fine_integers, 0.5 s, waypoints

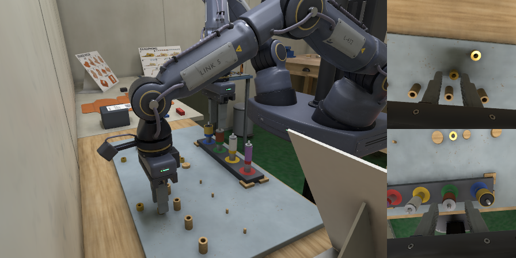R 410 -8 929, 0 0 -100, 0 -100 0, 42. L 652 167 847, 0 0 -100, 0 -100 0, 29. Base. Camera 756 577 1174, -39 -85 -37, -90 43 -3
40957,-810,92875,31411,61,28,4164,65151,16684,84718,-31400,-62,59,2894,0,0,0

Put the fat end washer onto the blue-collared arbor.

53540,-10751,91657,31417,39,35,4164,65162,16658,84630,-31396,-42,46,2894,7,-18,-4
